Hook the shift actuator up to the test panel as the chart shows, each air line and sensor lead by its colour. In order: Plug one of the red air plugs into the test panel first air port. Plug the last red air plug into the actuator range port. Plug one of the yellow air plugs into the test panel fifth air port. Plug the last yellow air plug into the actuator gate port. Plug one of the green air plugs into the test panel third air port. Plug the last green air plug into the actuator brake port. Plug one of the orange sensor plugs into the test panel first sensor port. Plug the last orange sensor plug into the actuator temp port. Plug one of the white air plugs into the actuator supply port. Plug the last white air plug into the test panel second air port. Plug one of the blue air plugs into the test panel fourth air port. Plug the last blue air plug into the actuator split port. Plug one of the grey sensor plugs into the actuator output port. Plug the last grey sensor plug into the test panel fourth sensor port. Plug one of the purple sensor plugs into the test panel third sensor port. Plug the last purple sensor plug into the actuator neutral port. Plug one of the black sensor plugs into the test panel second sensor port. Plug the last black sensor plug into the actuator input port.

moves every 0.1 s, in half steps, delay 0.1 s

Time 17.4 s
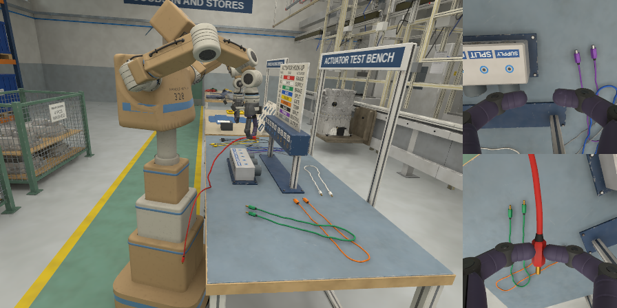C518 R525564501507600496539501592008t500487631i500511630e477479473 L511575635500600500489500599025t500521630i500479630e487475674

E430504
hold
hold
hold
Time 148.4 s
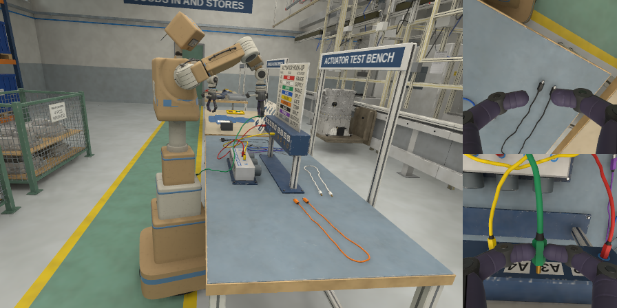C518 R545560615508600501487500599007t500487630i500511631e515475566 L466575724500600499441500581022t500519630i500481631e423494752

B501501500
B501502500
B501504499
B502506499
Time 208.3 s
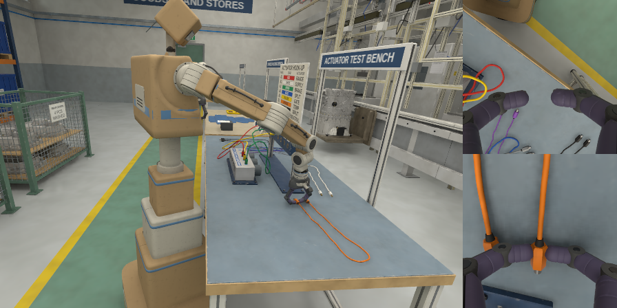C518 R581635501508598516404512474010t500486629i500513629e538535464 L453575651500600500427500569022t500519630i500481631e406494670

R494494498t500511494i500484491
R482468493t500513492i500480488
R463440484
R430442470t500514492i500479487
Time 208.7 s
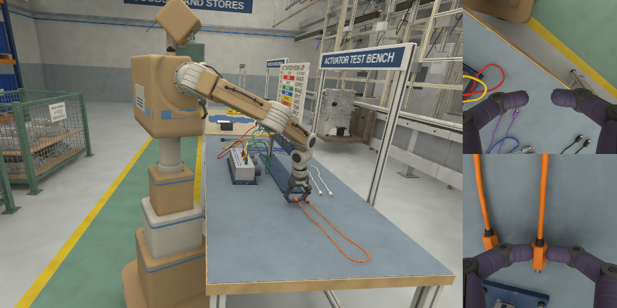C518 R579631500508598516404512474010t500487629i500512629e538534461 L454575651500600500427500569022t500519630i500481631e406494670

R398460460
R380472457
R376474465502502502500
R381466485502514508500
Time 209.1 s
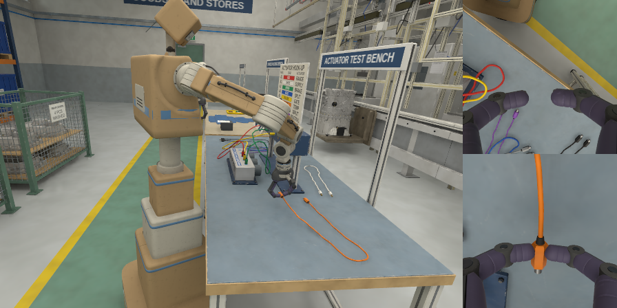C518 R554623492509598516404513475009t500487629i500512630e530526437 L453575651500600500427500569022t500519630i500481631e406494670

R387452509503528514500
R400436534501546518500
R415422555499560520500e533486544
R452416569497564518500e553474577
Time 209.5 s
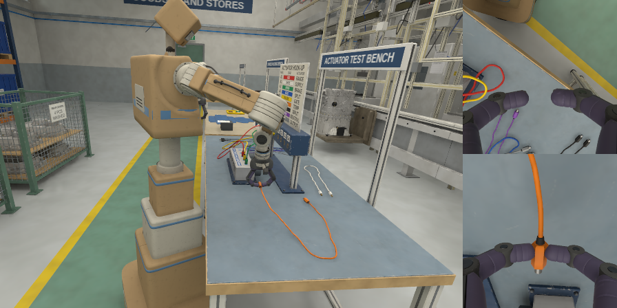C518 R535612496504599516400505499009t500487629i500512630e528524434 L453575651500600500427500569022t500519630i500481631e406494670

R483408581495568516500e564446604
R507406585491574514500e559424614
R519406585491580512500e545400619 Le500496500
R519406589491586510500e527386620
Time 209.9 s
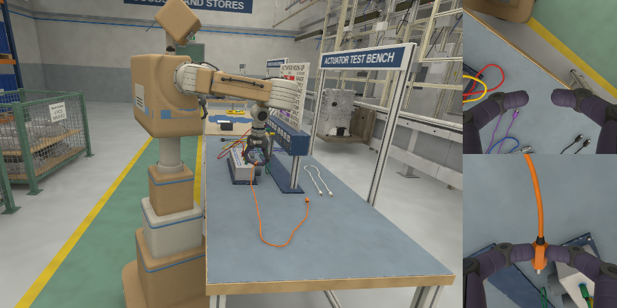C518 R534592515502599511417495555009t500487629i500512630e542509458 L453575651500600500427500569022t500519630i500481631e406494670

R513406589492588506500e507382619
R509408591492586502500e487382617
R509414591494580498500e467390614
R509420593496570496500e456406606
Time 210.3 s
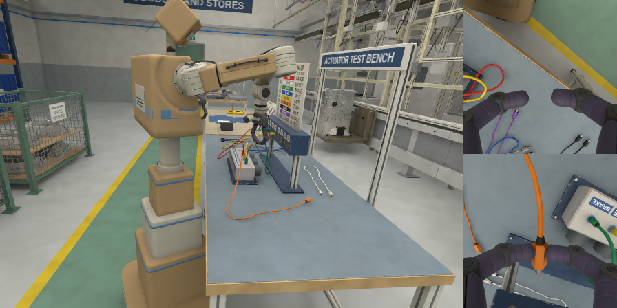C518 R536575532504600504458498591009t500487629i500512630e542490477 L453575651500600500427500569022t500519630i500481631e406494670

R509430587498556496500e452430593
R505456554500532496500i500478485e467462558
Re487488521
R500498496
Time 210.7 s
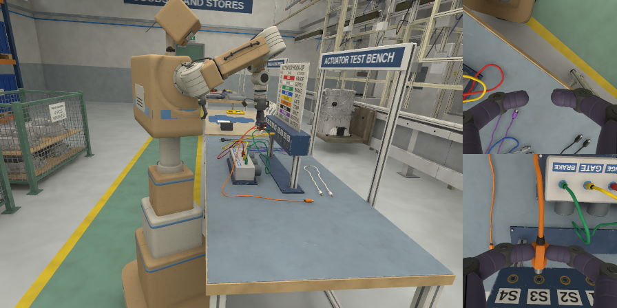C518 R538564547508600500491500600009t500487629i500512630e533474495 L453576651500600499427501569022t500519630i500481631e406494670

R500498494502500500500
hold
hold
B500501500
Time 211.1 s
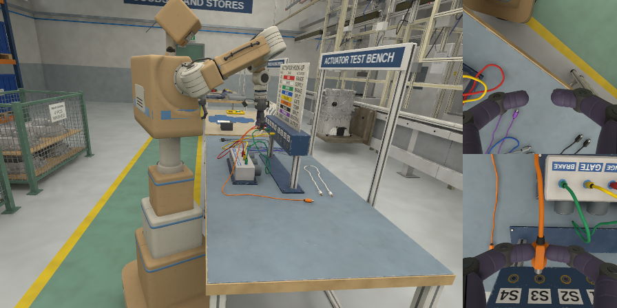C518 R538564547508600501491500600009t500487629i500512630e533474495 L453575651500600500427500569022t500519630i500481631e406494670

B504508501
B511521501
B517534502
B521542502
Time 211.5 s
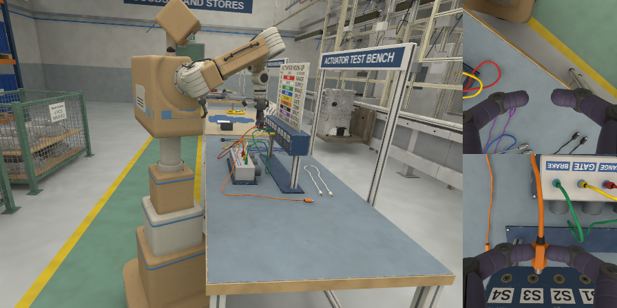C518 R538564555508600502490499600009t500487629i500512630e533474505 L453575659500600500427500569022t500519630i500481631e405494679

B521543503
B518537502
B512525501
hold
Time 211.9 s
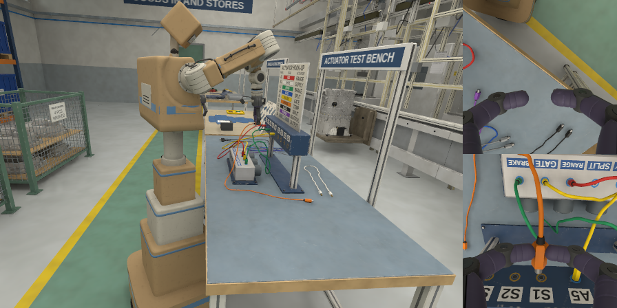C518 R536564574508600501490500599009t500487629i500512630e532474519 L450576677500600499427501568022t500519630i500481631e403494693

hold
hold
hold
hold
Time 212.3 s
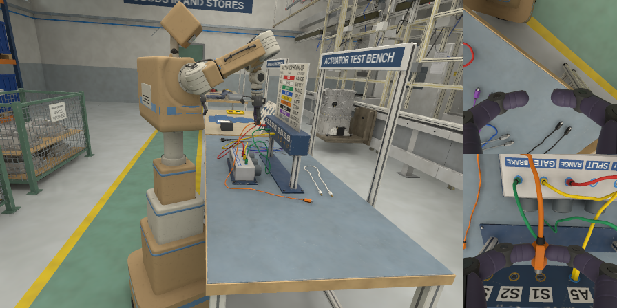C518 R536564573508600502490499599009t500487629i500512630e532474521 L451575676500600500427500568022t500519630i500481631e403494696

R498498502 L498498502
hold
hold
R530488504502498494500
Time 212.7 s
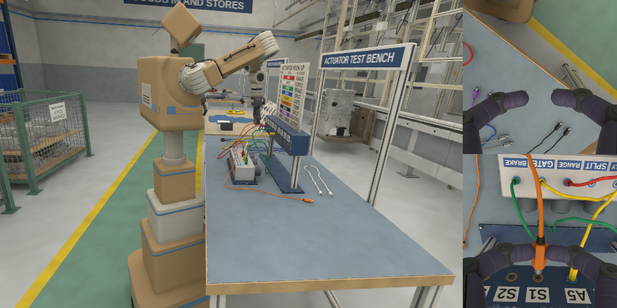C518 R536564574508600501490500599009t500487629i500512630e532474522 L450575677500600500427500568022t500519630i500481631e403494696

R559482516501496488500t500512494i500480486
R573498519501494482500
R569522519502492478500t500511494i500481487
R549548509502492478500
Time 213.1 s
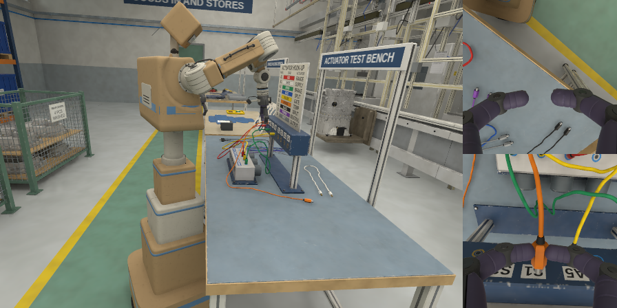C518 R550564578519598502486500599009t500487630i500512630e531476526 L450575677500600500427500568022t500519630i500481631e403494696

R526564502501492480500t500510494
R518562497501494486500i500482488e509534519
R518548497503498492500
R512526499
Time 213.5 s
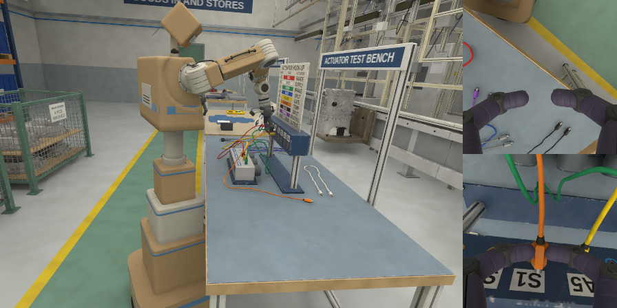C518 R556576579528596503482502598009t500487630i500512630e533482529 L450575677500600500427500568022t500519630i500481631e403494696

R502506496500500498500
R498498496
hold
hold
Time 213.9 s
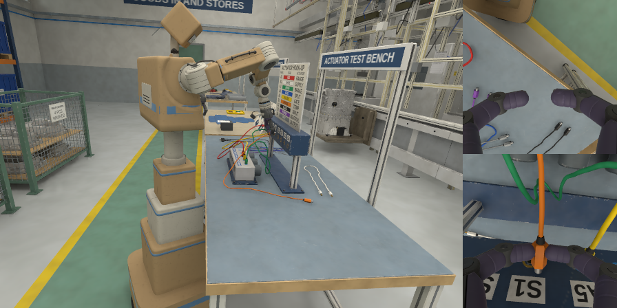C518 R557577579529596503482502598009t500487630i500512630e534483529 L450575677500600500427501568022t500519630i500481631e403494696

R502502498502502506500
R506506500499502514500
R506508500499504518500
R506508500499504516500
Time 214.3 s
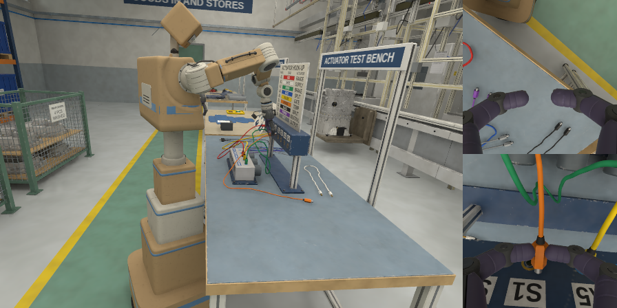C518 R557579579523597503483501599009t500487630i500512630e534484529 L450575677500600500427500568022t500519630i500481631e403494696

R506506498499504516500
R504506498499504518500
R506506498499504518500
R506506498501502516500
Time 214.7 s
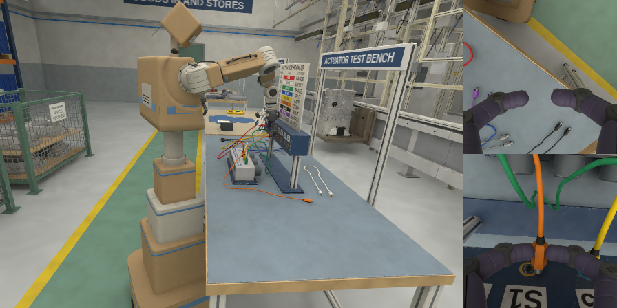C518 R559581579509600501486500599009t500487630i500512630e534488532 L450575677500600500427500568022t500519630i500481631e403494696

R504504498
R506500498500502502500
hold
R510498497
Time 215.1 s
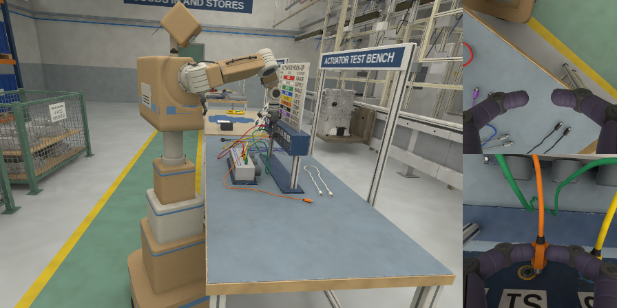C518 R559582580504600501487500599009t500487630i500512630e535490533 L450575677500600500427501568022t500519630i500481631e403494696

R512498497
R516498497
hold
hold
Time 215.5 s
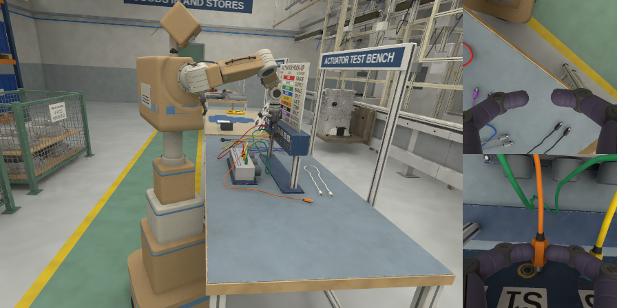C518 R560582580504600501487500599009t500487630i500512630e534490534 L450575677500600500427501568022t500519630i500481631e403494696

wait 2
R504498496
R500498494
R494498494
R488496493
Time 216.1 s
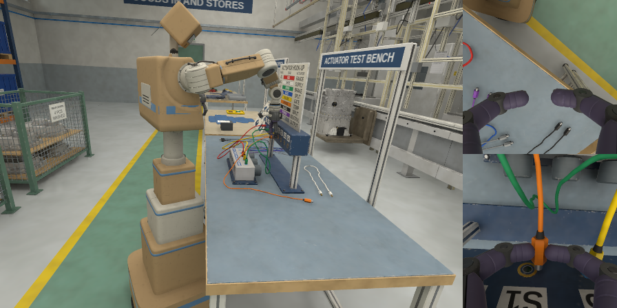C518 R560582580505600501487500599009t500487630i500512630e535490533 L451575677500600499427500568022t500519630i500481631e403494696

R486496495t500508495i500484489
Rt500505498i500489493
Rt500503498i500491494
hold
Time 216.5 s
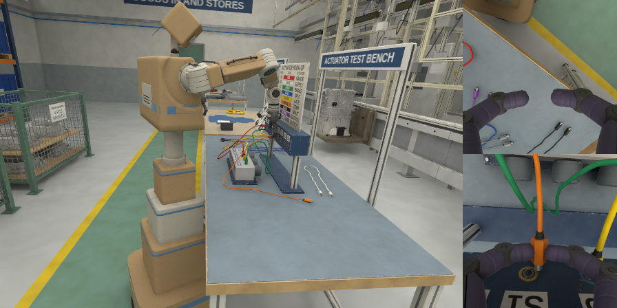C518 R558582579505600501487500599009t500487630i500512630e535489532 L450575677500600500427501568022t500519630i500481631e403494696

R500498496t500504498
R501496492500500504500i500492495
R501494486500502506500
R501494484500504506500
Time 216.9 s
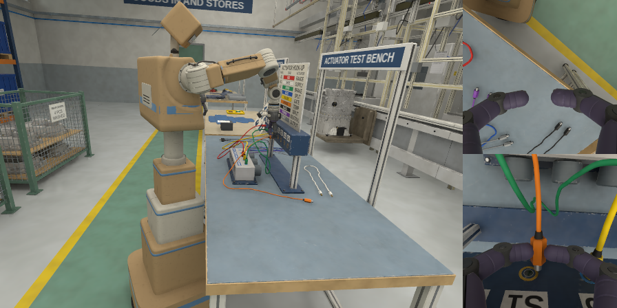C518 R559581579503600501488500599010t500486631i500512629e535489532 L450575677500600500427500568022t500519630i500481631e403494696

R503494484500504506500
R505496490
R504496494
R502498496
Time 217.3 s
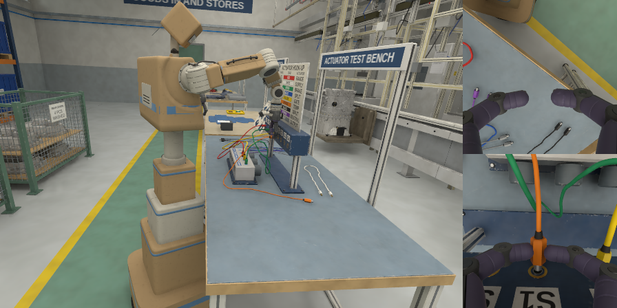C518 R560581577500600500490500599010t500486631i500512629e535490531 L450575677500600500427500568022t500519630i500481631e403494696

R502498496
R504498496
R506498496
R506498496
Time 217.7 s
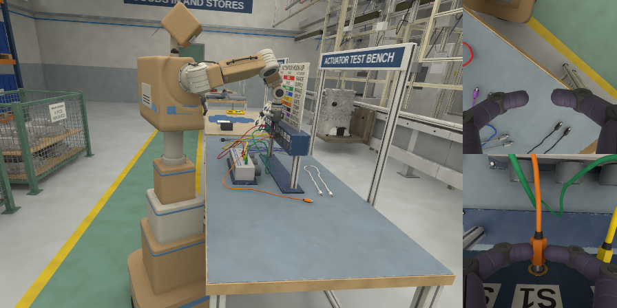C518 R560581577500600500489500599010t500486631i500512629e535490531 L450575677500600500427501568022t500519630i500481631e403494696

R504498496500500500500t500506497i500491495
Rt500508496i500489494
Rt500509495i500488493
Rt500511493i500484490
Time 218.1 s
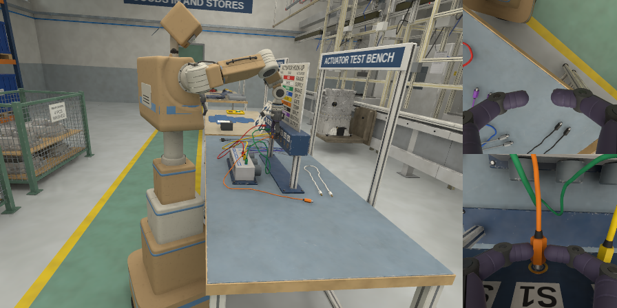C518 R561581577500600500489500599010t500486631i500512629e535490532 L450575677500600500427500568022t500519630i500481631e403494696

R506496496t500515490i500479485
R510496497
R512498497t500515490i500478485
R514498497
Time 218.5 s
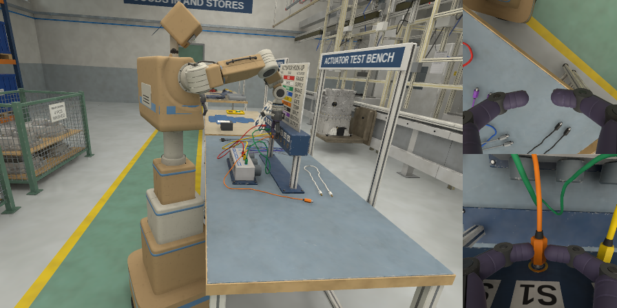C518 R561581577499600500489500599009t500487631i500512629e535491533 L450575677500600500427501568022t500519630i500481631e403494696

R516498497
R518498497
hold
hold
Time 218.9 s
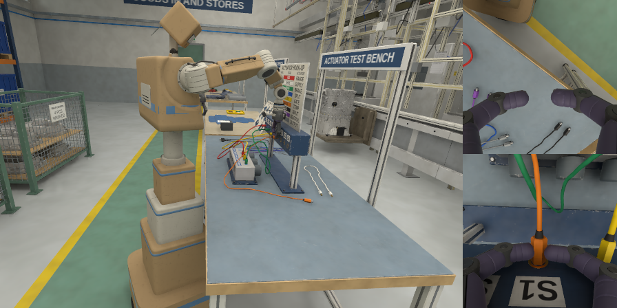C518 R563581577499600500489500599009t500487630i500512629e534491534 L450575677500600500427501568022t500519630i500481631e404494696

hold
hold
hold
R502496496
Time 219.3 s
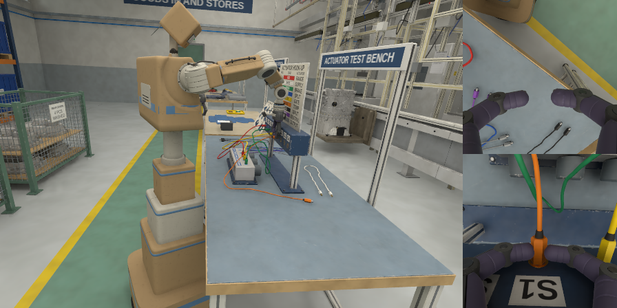C518 R563581577499600500489500599009t500487630i500512629e534491534 L450575677500600500427501568022t500519630i500481631e404494696

R496496496
R494496496
hold
Rt500512492i500482489
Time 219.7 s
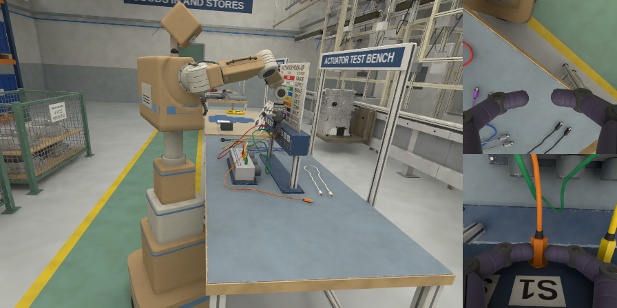C518 R563581577500600500489500599009t500487630i500512629e535491533 L451575677500600499427500568022t500519630i500481631e403494696

Rt500508495i500488494
Rt500506497i500492496
Rt500502499i500497499
Rt500499500i500501500
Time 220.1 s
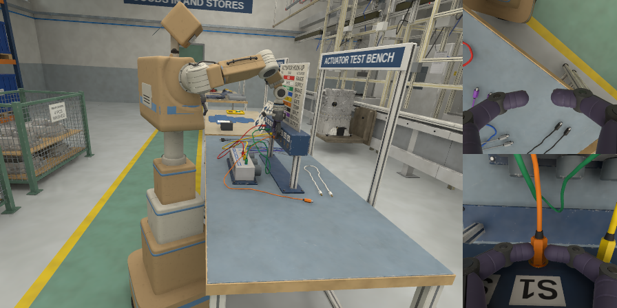C518 R563581577500600500490500599009t500486631i500512630e535490533 L451575677500600500427500568022t500519630i500481631e403494696

Rt500497500i500503500
Rt500495500i500505500
Rt500493499i500507500
Rt500495499
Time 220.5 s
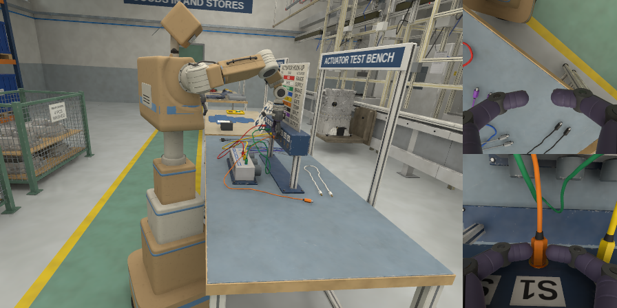C518 R562581577500600500489500599015t500484631i500515630e535490533 L450575677500600500427501568022t500519630i500481631e403494696

Rt500498499
Ri500501501
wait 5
R498500494
hold
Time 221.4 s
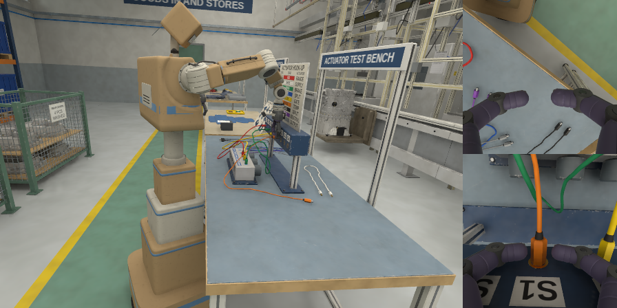C518 R562581577500600500489500599024t500479630i500520631e535490533 L450575677500600500427500568022t500519630i500481631e403494696

hold
R496498496
hold
R498492496
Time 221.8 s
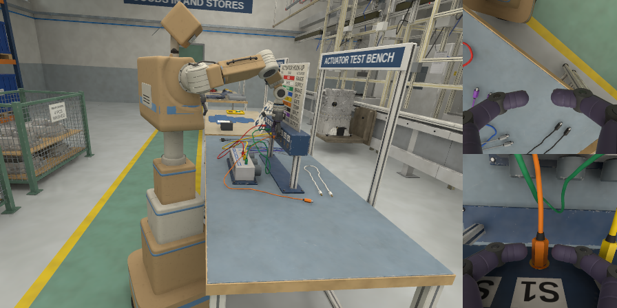C518 R562581577500600500489500599024t500479630i500520631e535491532 L450575677500600500427500568022t500519630i500481631e403494696

R494462496
R486432495
R462418493
R437422490
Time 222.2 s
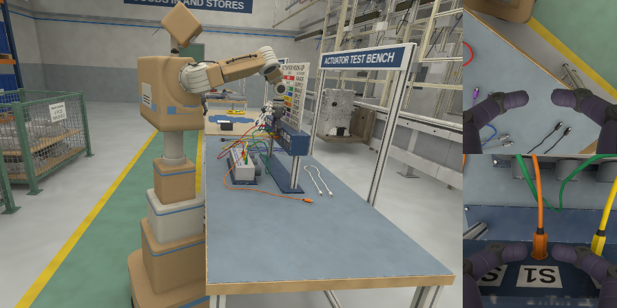C518 R560572577500600500489500599024t500479630i500520631e534483529 L451575677500600499427500568022t500519630i500481631e403494696

R413450486
R409482486
R437496490
L500498498
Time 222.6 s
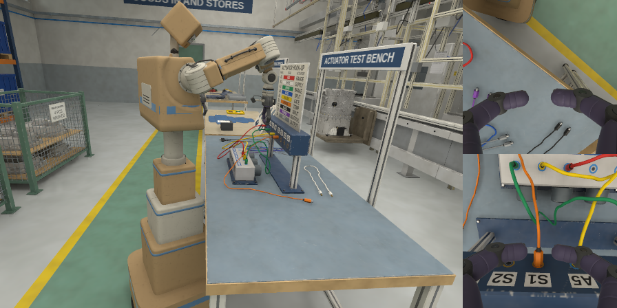C518 R543563575501600500489500599024t500479630i500520631e534478523 L450575677500600499427501568022t500519630i500481631e403494696

hold
R498500496
hold
hold
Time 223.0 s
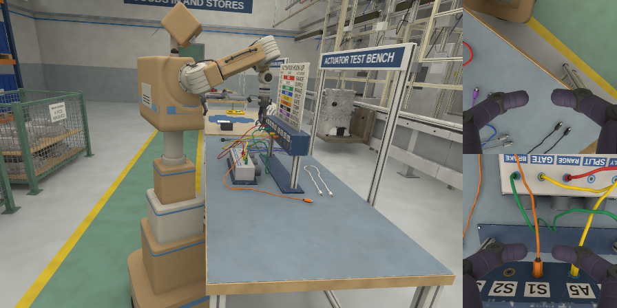C518 R542563575500600500489500599024t500479630i500520631e534478523 L451575677500600499427500568022t500519630i500481631e403494696

B497495503
B492485509
B486475516
B481466521
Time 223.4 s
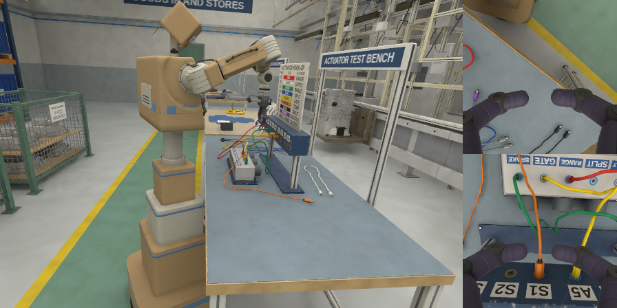C518 R542563573500600500488500599024t500479630i500520631e534478521 L449576674500600499426501567022t500519630i500481631e402494693

B477458526
B474452529
B472448532
B473449531
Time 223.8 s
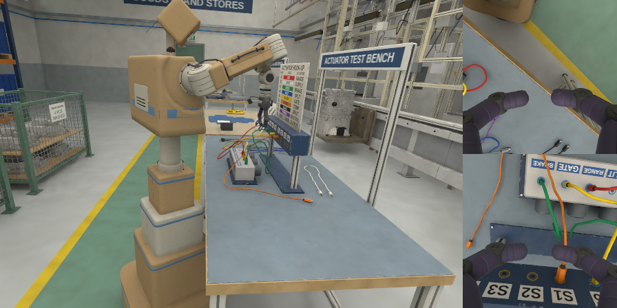C518 R542563560500600500480500598024t500479630i500520631e538478509 L441575653500600500421500561022t500519630i500481631e393494671

B473450531
B475454528
B479461523
B483469519
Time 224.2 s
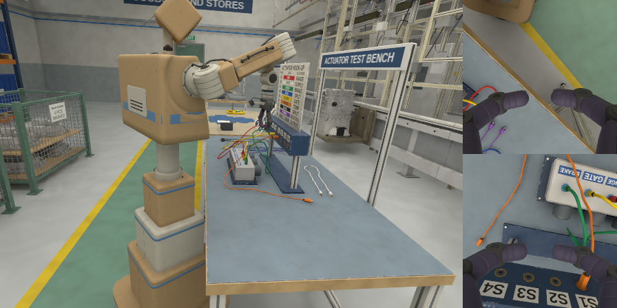C518 R543563545500600500471500596024t500479630i500520631e544478493 L433575628500600500415500553022t500519630i500481631e383494638

B488478513
B494490506
hold
hold
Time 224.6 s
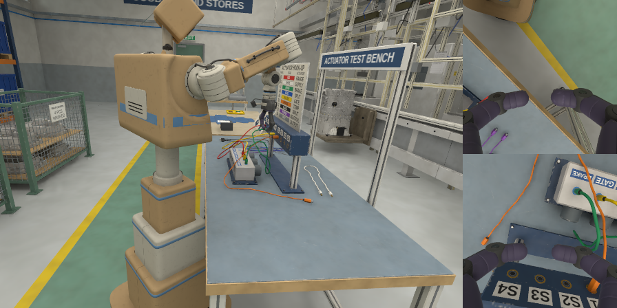C518 R544564541499600500469500595024t500479630i500520631e546478490 L432575622500600500414500551022t500519630i500481631e382494631

hold
hold
hold
hold
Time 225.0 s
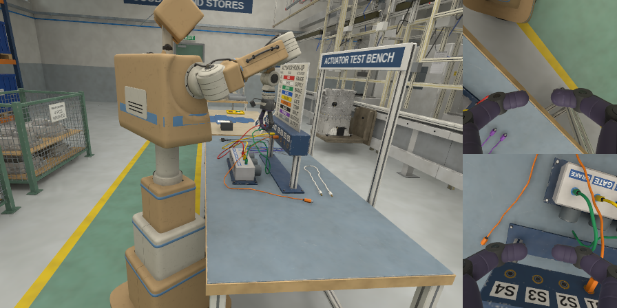C518 R543563542500600500468500595024t500479630i500520631e546478489 L432575622500600500414500551022t500519630i500481631e381494631

hold
R503512459501504498500i500501500e512494472
R509528419501508498500e528498439
R511538391501512498500
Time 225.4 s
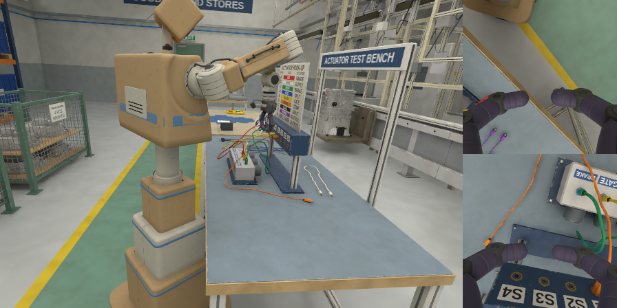C518 R544566534501600500471500596025t500479630i500520631e549477482 L432575623500600499414501551022t500519630i500481631e381494631

R514544379499516498500
R517546378499518498500
R520548381499520498500
R529552386497522495500
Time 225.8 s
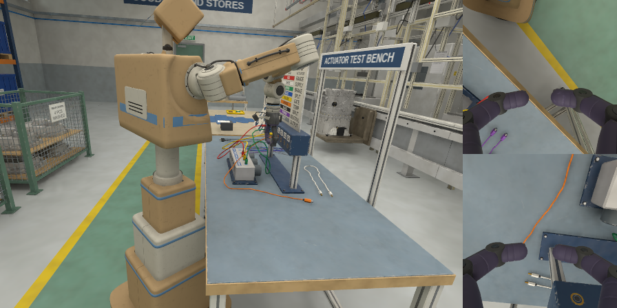C518 R547575512503600500482501598025t500479630i500521631e555482467 L432575622500600500414501551022t500519630i500481631e381494631

R541556393497522495500
R562562410499522496500
R581564430500524494500
R594562455498524493500
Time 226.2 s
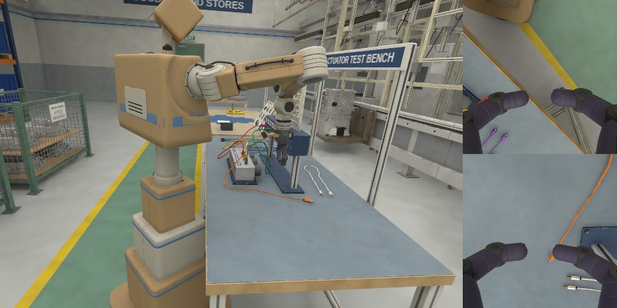C518 R560590490506600499501501600025t500479630i500521631e559495444 L432575622500600500414500551022t500519630i500481631e381494631

R607562477498524491500e507548496
R611560497500522492500e510554524
R611560512500522492500e511556547
R597554539502520492500
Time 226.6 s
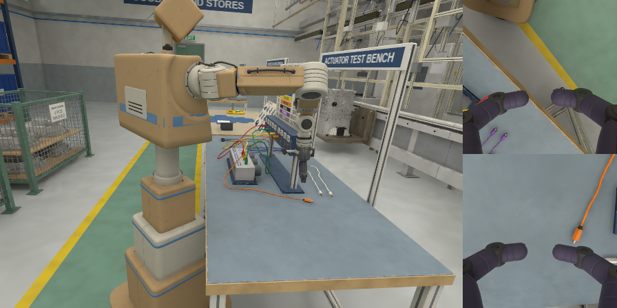C518 R581602487509600496516502599025t500479630i500521631e560503445 L432575622500600500414500551022t500519630i500481631e381494631

R579550567502518492500
R540548593502516492500
R501546598502514492500
R488556569504510495500
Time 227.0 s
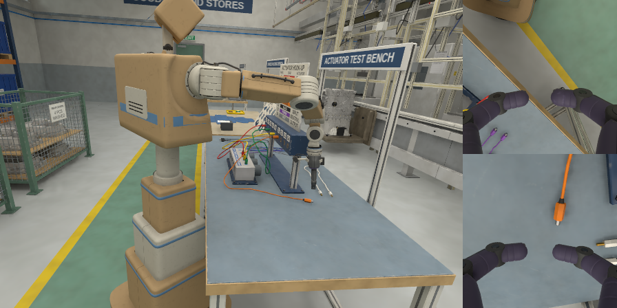C518 R594614500512599495529502596025t500479630i500521631e561513464 L432575622500600500414500551022t500519630i500481631e381494631

R491560531503504497500
R495542509
hold
hold
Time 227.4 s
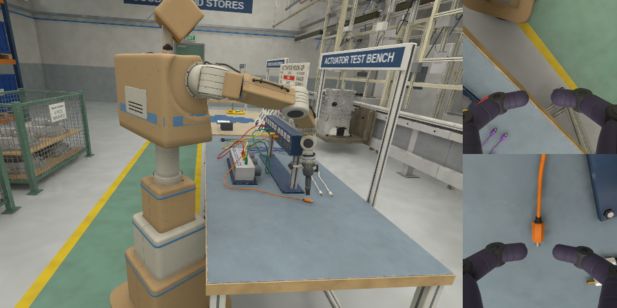C518 R593624507513599495532500595025t500479630i500521631e557522475 L432575622500600500414500551022t500519630i500481631e381494631

hold
hold
hold
R496496499
R496496501
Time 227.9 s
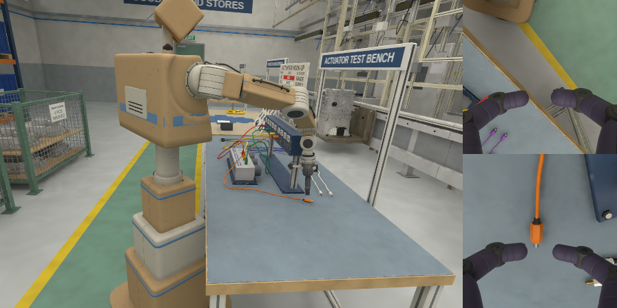C518 R593624507513599496532500595025t500479630i500521631e557522474 L432575622500600500414500551022t500519630i500481631e381494631

hold
R498496499
hold
hold
R496518493t500501500i500497499
